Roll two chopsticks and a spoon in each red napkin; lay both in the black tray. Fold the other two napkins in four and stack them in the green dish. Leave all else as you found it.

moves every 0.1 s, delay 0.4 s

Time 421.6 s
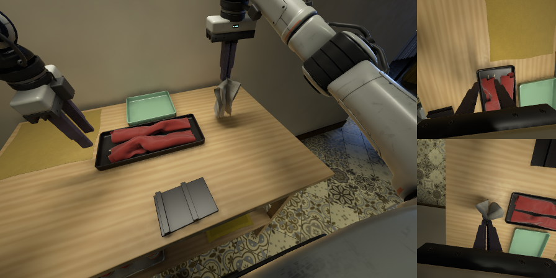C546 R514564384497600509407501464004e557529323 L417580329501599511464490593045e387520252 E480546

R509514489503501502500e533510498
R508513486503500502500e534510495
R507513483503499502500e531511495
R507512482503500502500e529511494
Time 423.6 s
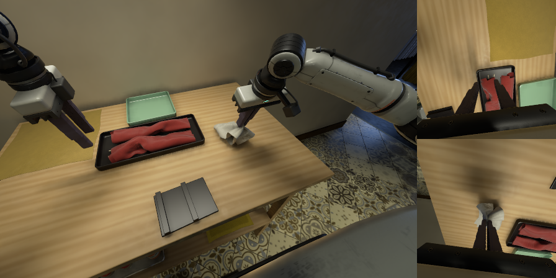C546 R528592354486591538406500465004e607549306 L417581329501599511464490593045e386520252 E480546

R505516487505500502500
R505515489504500501500
R504512492503500501500
R502507494
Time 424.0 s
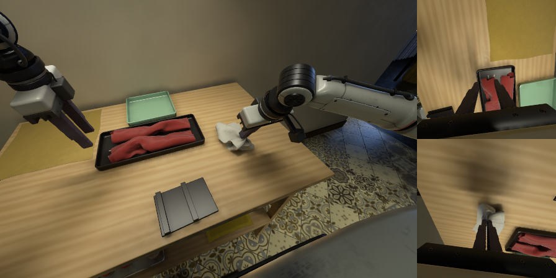C546 R530599349483589543407500464004e613550301 L417581329501599511464490593045e386520252 E480546

R501504497
hold
R500501500500500500500
hold
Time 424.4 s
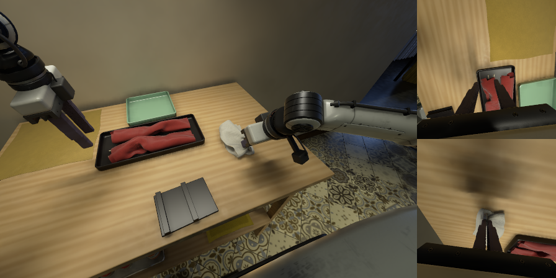C546 R532604345481585549407500464004e618550295 L417581329501599511464490593045e386520252 E480546

hold
hold
R500502500
R500504500
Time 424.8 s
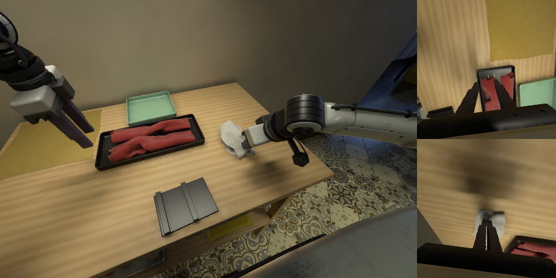C546 R532605344481585549407500464004e618550295 L417581329501599511464490593045e386520252 E480546

R500506500
R500506500500500500510
R500505499499500500509
R500504499499500499518
R499502500
R498500500500500500518
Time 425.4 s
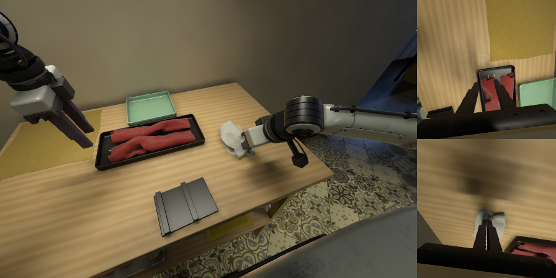C545 R532606344481585549407500464004e618551294 L417581329501599511464490593045e387520252 E480546

hold
R499500500500500500509
R498500499
R498500500500500500510
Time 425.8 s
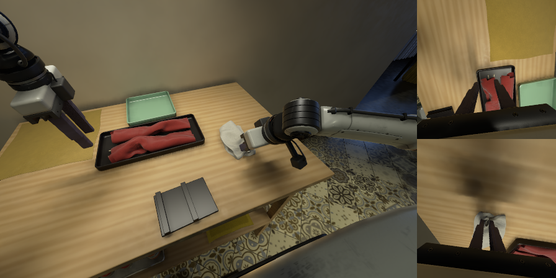C546 R532607344482585549407500464023e618551295 L417581329501599511464490593045e386520252 E480546

R499500500
R499500500500500500509
R499500499
R498500499
